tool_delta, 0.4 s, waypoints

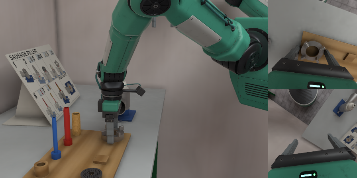R 140 24 1311, 0 100 0, -80 0 -61, 110. L -64 367 828, 0 100 0, -6 0 -100, 92. Camera 393, 0 25 97, 100 -2 0

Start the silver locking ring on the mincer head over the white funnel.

R500500500 L499501498500500500473
